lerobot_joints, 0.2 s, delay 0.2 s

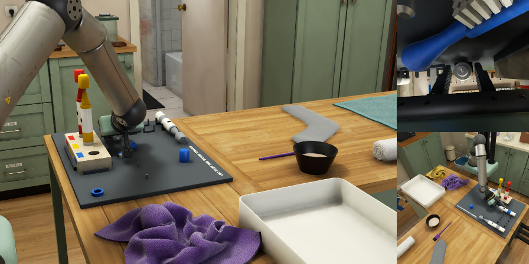R joints -44 48 -1 96 103 39 43, 441 566 32, 0 84 -54, -100 0 0, 40. Torso joints 507. Base. Camera 142 -773 524, 36 87 -34, 92 -38 0
{"j1.pos": -43.7, "j2.pos": 48.3, "j3.pos": -0.5, "j4.pos": 95.5, "j5.pos": 103.4, "j6.pos": 39.2, "j7.pos": 43.4, "grip.pos": 37, "t1.pos": 507.1, "forward.pos": 0.0, "left.pos": 0.0, "turn_left.pos": 0.0}

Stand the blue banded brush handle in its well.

{"j1.pos": -43.7, "j2.pos": 48.4, "j3.pos": -0.5, "j4.pos": 95.5, "j5.pos": 103.4, "j6.pos": 39.2, "j7.pos": 43.4, "grip.pos": 0, "t1.pos": 507.1, "forward.pos": 0.0, "left.pos": 0.1, "turn_left.pos": 0.0}
